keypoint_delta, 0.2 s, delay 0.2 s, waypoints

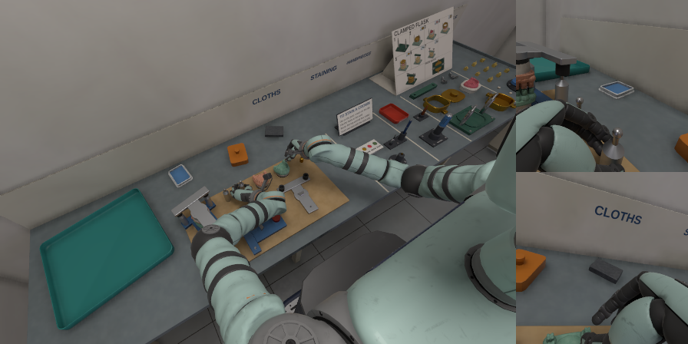R 55 722 596, -47 88 1, 1 0 100, 5, tips 13 27 104, 13 52 105, 6 37 62. L -124 772 502, -14 59 79, 98 0 17, 17, tips 13 -23 104, 20 -53 105, 6 -54 105. Base. Camera 827, -6 80 59, 100 8 0

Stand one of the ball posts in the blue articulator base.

R499500500501501496501501505t499500500i500500500m500500500 L496481479502499498533499508t502483495i499508497m499506498 B500500500
